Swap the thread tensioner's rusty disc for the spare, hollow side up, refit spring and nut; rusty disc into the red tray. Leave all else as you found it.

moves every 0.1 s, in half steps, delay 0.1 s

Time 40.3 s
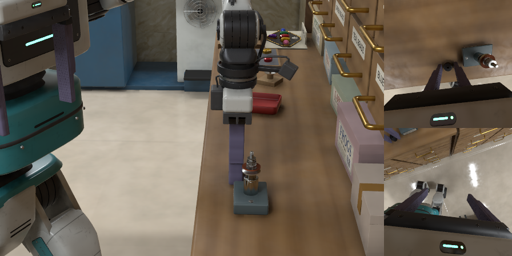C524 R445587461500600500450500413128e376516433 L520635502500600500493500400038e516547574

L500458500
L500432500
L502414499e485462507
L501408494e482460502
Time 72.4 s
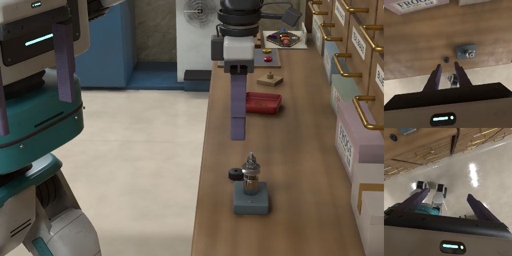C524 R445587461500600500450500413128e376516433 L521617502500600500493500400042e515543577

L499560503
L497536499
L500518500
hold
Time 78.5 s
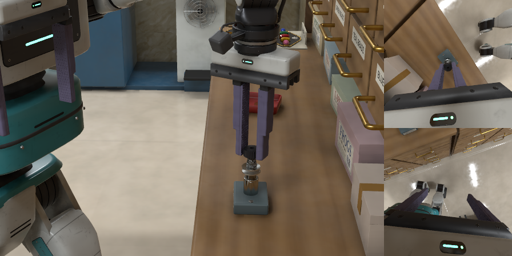C524 R445587461500600500450500413128e376516433 L525613480500600500428500569025e510552554

L499502498500604500500
L500502500500602500500e502506499
L500502500500602500500
L500502500500604500500
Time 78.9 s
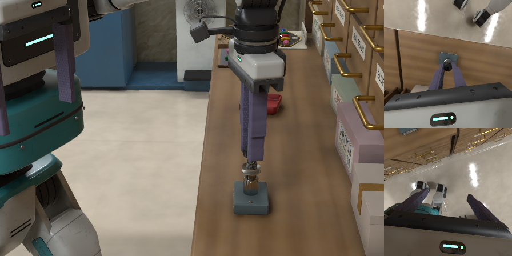C524 R445587461500600500450500413128e376516433 L525613480500600500497500600025e510553553

L500502500500604500500e502504499
L500502500500602500500
L500502500500602500500
L500500500500604500500e501504502
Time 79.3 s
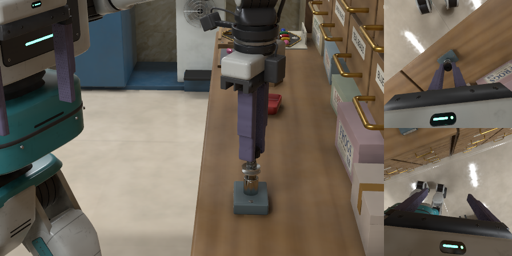C524 R445587461500600500450500413128e376516433 L525613480500600500568500574025e511555553

L500500500500596500500
L500500500500560500500
hold
hold
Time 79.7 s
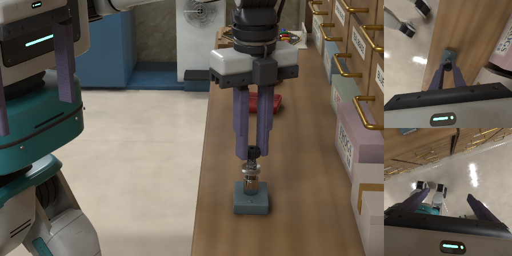C524 R445587461500600500450500413128e376517433 L525613480500600500594500535025e511555553

hold
L500500500500500500510
hold
hold
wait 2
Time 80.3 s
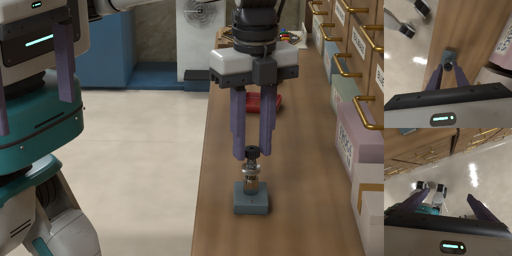C524 R445587461500600500450500413128e376517433 L525613480500600500594500535035e511555553

hold
L500500500500476500500
L500500500500430500500e498494501
L500500500500400500500
L500500500500390500500
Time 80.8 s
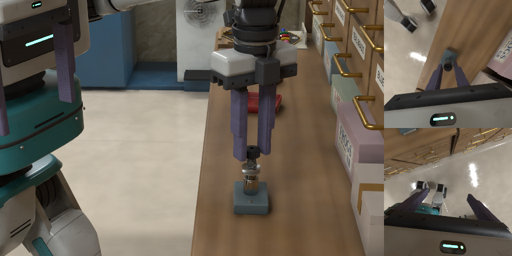C524 R445587461500600500450500413128e376517433 L525613480500600500576500565035e511555553

L499500498500390500500e497492499
L500500500500390500500
L500500500500390500500
L500500500500390500500e497490499
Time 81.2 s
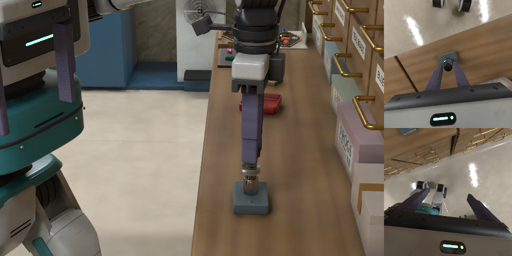C524 R445587461500600500450500413128e376516433 L525613480500600500504500600035e510554553

L502500499500388500500
L500498500500388500500
L500500500500390500500e497490499
L500500500500390500500
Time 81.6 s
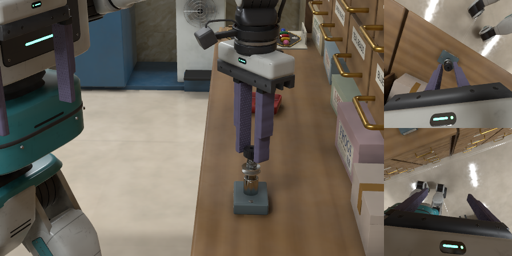C524 R445587461500600500450500413128e376516433 L525613480500600500428500569035e510551553

L500500500500390500500
L500500500500390500500e496490500
L500500500500390500500
L500500500500390500500
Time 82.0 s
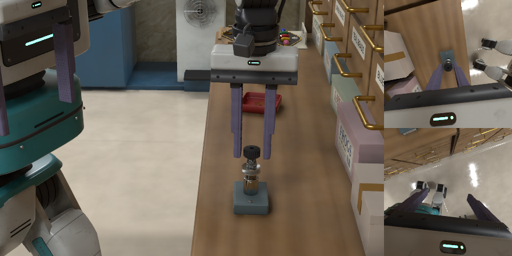C524 R445587461500600500450500413128e376517433 L525613480500600500400500494035e509550553

L500500500500390500500e496488500
L500500500500388500500
L498500501500388500500
L500500500500390500500e494488499
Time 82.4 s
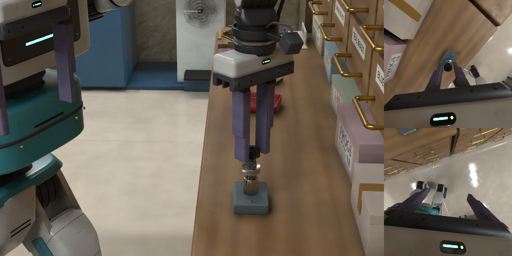C524 R445587461500600500450500413128e376516433 L525613480500600500438500421035e508548553

L500500500498390501500
L500498500498390501500e494486499
L500500500500390500500
L500498500500390500500
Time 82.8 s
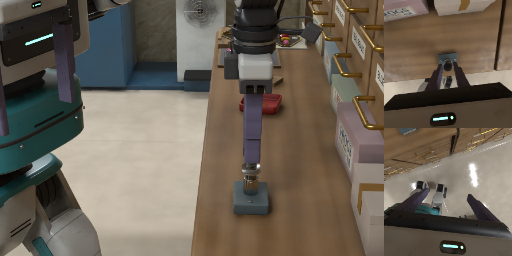C524 R445587461500600500450500413128e376516433 L525613480500600500516500401035e507545553

L500500500500390500500e492486498
L500500500500390500500
L500500500500390500500
L500500500498388501500e493486500
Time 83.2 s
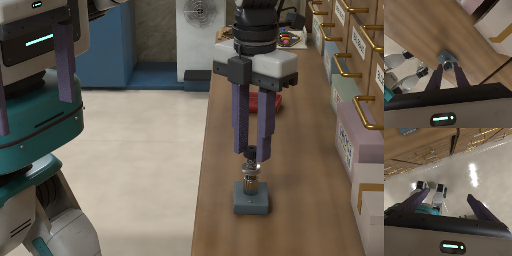C524 R445587461500600500450500413128e376516433 L525613480500600500584500446035e505542552

L500500500498414501500
L500500500500460500500
L500500500500490500500
L500500500
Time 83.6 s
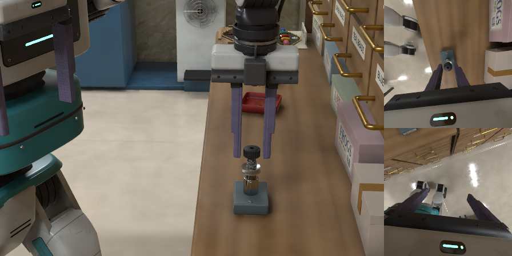C524 R445587461500600500450500413128e376516433 L525613480500600500600500493035e504541552

hold
L500500500500500500465
hold
hold
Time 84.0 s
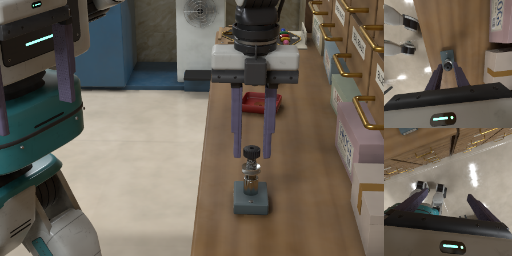C524 R445587461500600500450500413128e376516433 L525613480500600500600500493035e505541552

hold
hold
hold
L500500500500526500500
L500500500500570500500
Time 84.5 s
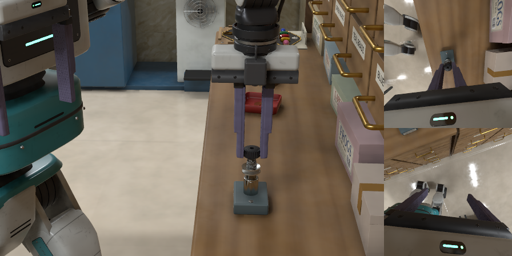C524 R445587461500600500450500413128e376516433 L525613480500600500600500491026e505541552

L500500500500600500500e506508501
L500500500500608500500
L500500500500610500500
L502500499500610500500e505512504
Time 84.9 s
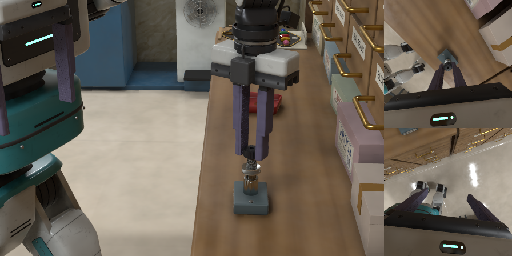C524 R445587461500600500450500413128e376516433 L525613480500600500568500426026e507544553

L502500499499610498500
L502500499499612498500
L502500499500612500500e506510501
L502500499500610500500
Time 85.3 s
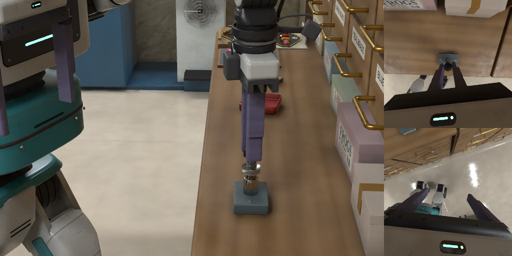C524 R445587461500600500450500413128e376516433 L525613480500600500490500400026e508546553

L502500499500610500500
L502500499500610500500e503508501
L502500499500610500500
L501500497500610500500
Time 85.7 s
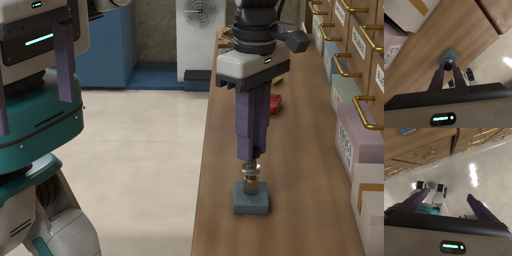C524 R445587461500600500450500413128e376516433 L525613480500600500420500440026e509549553

L501500497498610501500e503508501
L501500497498612501500
L501500497500612500500
L501500497498610501500e503506501
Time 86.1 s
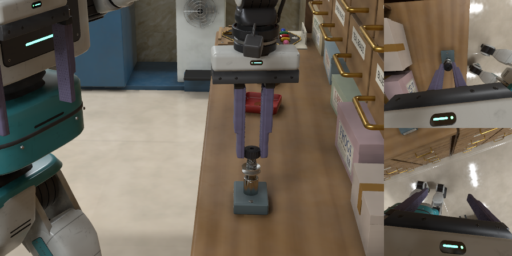C524 R445587461500600500450500413128e376517433 L525613480500600501402500520026e509551553

L499500498498610501500
L499500498500610500500
L499500498500610500500e502506499
L499500498498612501500
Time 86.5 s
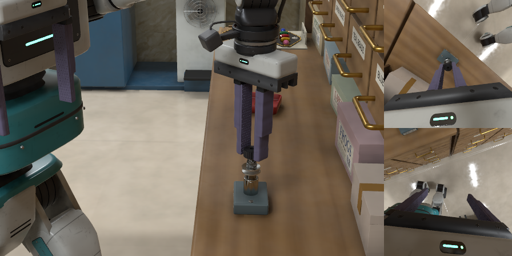C524 R445587461500600500450500413128e376516433 L525613480500600501448500586026e510553553

L499500498498612501500
L499500498500610500500e500504500
L499500498500610500500
L499500498500610500500
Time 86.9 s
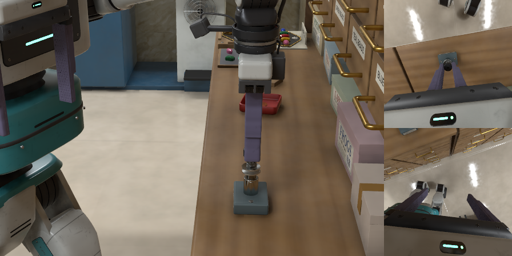C524 R445587461500600500450500413128e376517433 L525613480500600500529500596025e510554553

L500500500500612500500e502504503
L500500500500612500500
L500500500500586500500
L500500500500540500500
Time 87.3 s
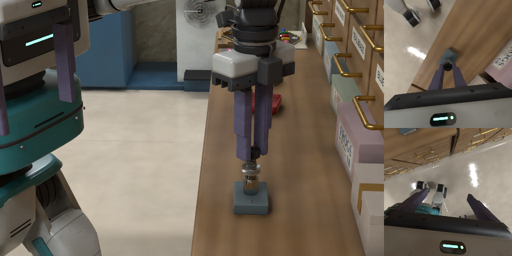C524 R445587461500600500450500413128e376516433 L525613480500600500590500544025e511556553

hold
hold
L500500500500500500510
hold
hold
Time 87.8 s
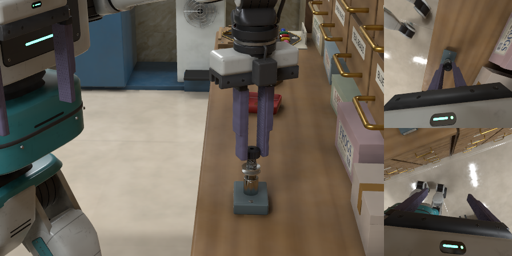C524 R445587461500600500450500413128e376516433 L525613480500600500594500535025e511556553

hold
L500500500500492500500
L500500500500454500500e499496498
L500500500500412500500
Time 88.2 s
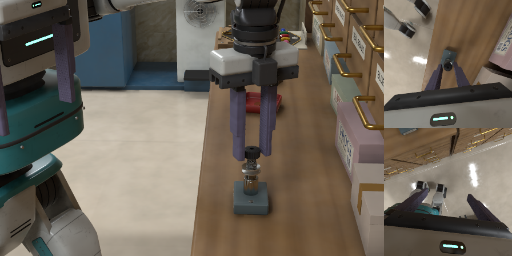C524 R445587461500600500450500413128e376516433 L525614480500600500591500542035e511555553

L500500500500394500500e497490499
L498500501500390500500
L500500500500390500500
L500500500498390501500e499490503
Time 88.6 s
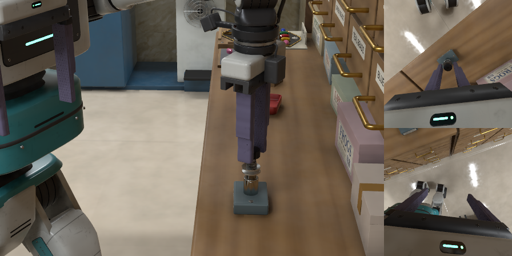C524 R445587461500600500450500413128e376516433 L525613480500600500534500594035e511554553

L500500500500388500500
L500498500500388500500
L500500500500390500500e497494499
L500502500500390500500
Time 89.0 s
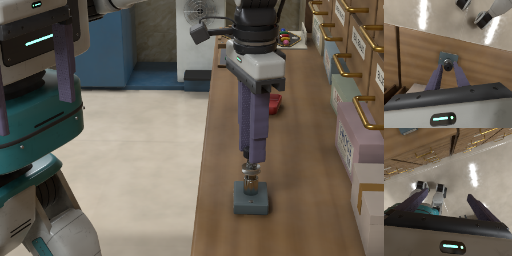C524 R445587461500600500450500413128e376516433 L525613480500600500453500588035e510552554

L500500500500390500500e497490499
L500500500500390500500
L500500500500390500500
L500500500500390500500e496490500
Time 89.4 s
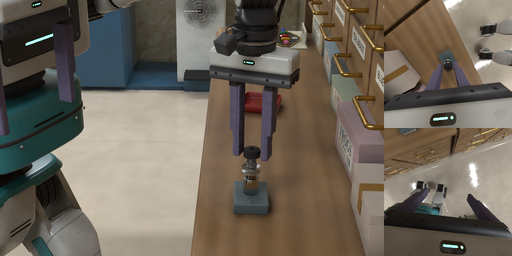C524 R445587461500600500450500413128e376516433 L525613480501600500403501525035e510551554

L500500500500390500500
L500498500500388500500e494488499
L500500500498388501500
L500500500498390501500
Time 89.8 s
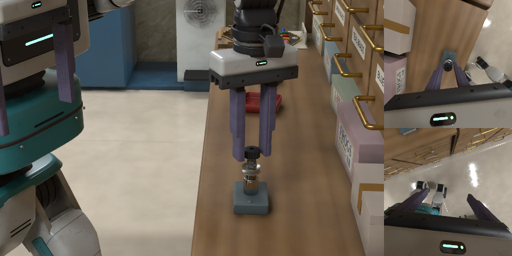C524 R445587461500600500450500413128e376516433 L525613480501600500417501444035e509548554

L500500500501390502500e492488498
L500500500500390500500
L500500500500390500500
L500500500500390500500e494490499
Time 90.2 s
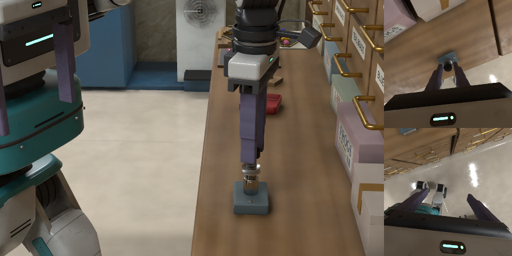C524 R445587461500600500450500413128e376516433 L525614480500600500485500401035e508546553

L500498500500390500500
L500500500500390500500e491484501
L500502500500390500500
L500500500500388500500
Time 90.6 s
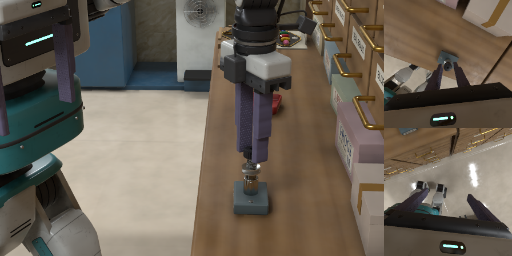C524 R445587461500600500450500413128e376516433 L525614480500600500563500423035e506543552

L500498500500388500500e493486500
L500500500500398500500
L500500500499436498500
hold
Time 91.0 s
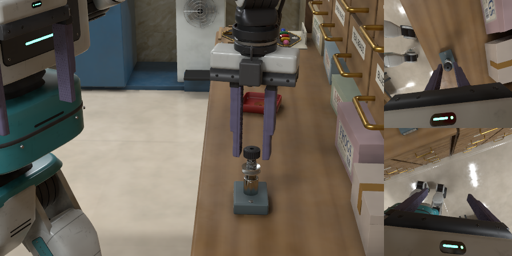C524 R445587461500600500450500413128e376516433 L525614480500600500599500489035e505541552

hold
hold
L500500500500500500465
hold
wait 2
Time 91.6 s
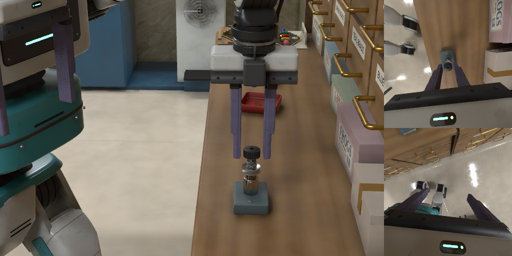C524 R445587461500600500450500413128e376516433 L525614480500600500600500493035e505541552

hold
hold
L500500500501508502500
L500500500501546502500
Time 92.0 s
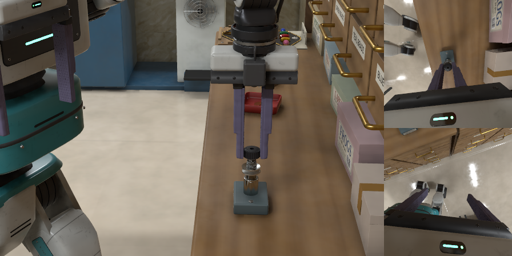C524 R445587461500600500450500413128e376516433 L525614480500600500600500492026e505541552

L500500500500588500500e504508502
L500500500500606500500
L500500500500610500500
L500500500500610500500e507510503
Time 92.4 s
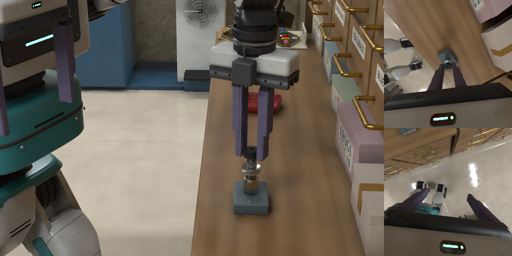C524 R445587461500600500450500413128e376517433 L525614480500600500575500434026e506544553

L500500500500610500500
L500500500500612500500
L502500499500612500500e506510501
L502500499500610500500
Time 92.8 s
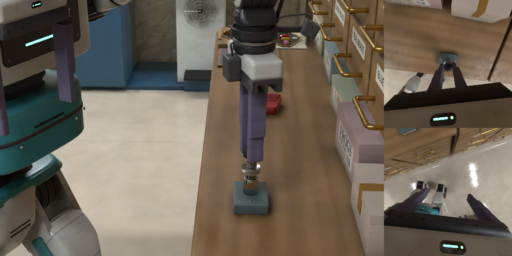C524 R445587461500600500450500413128e376516433 L525614480500600500501500400026e508546554

L502500499500610500500
L502500499500610500500e503510498
L502500499500610500500
L502500499500610500500
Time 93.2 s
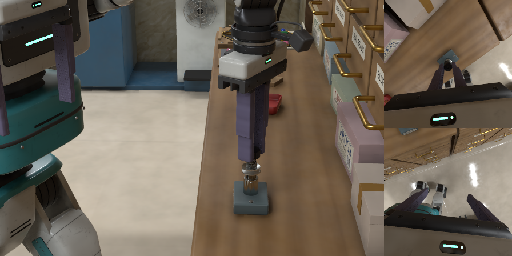C524 R445587461500600500450500413128e376517433 L525614480500600500426500432026e509549554

L501500497500610500500e501506497
L501500497500610500500
L501500497500610500500
L499500498500612500500e502508499
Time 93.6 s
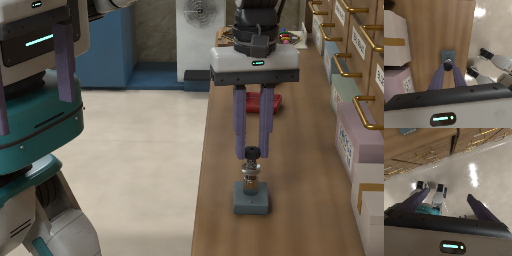C524 R445587461500600500450500413128e376517433 L525614480500600500400500509026e510551554

L499500498500612500500
L499500498500610500500
L499500498500610500500e501504497
L499500498500610500500
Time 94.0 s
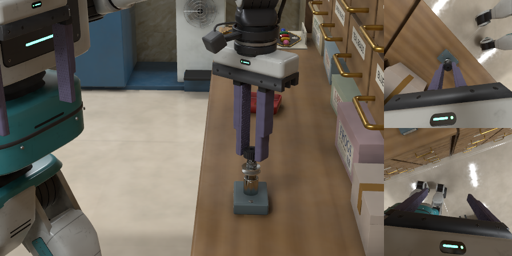C524 R445587461500600500450500413128e376516433 L525614480500600500440500580026e510553554

L499500498500612500500
L499500498500612500500e501506497
L499500498500610500500
L499500498500610500500
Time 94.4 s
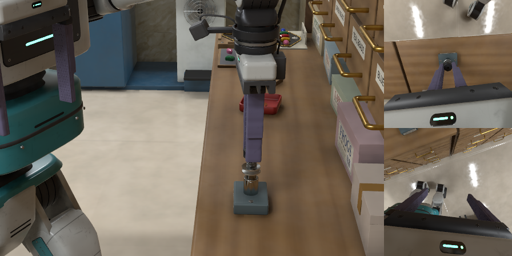C524 R445587461500600500450500413128e376516433 L525614480500600500519500598026e510554553

L500500500500610500500e501504502
L500500500500610500500
L500500500500604500500
L500500500500566500500
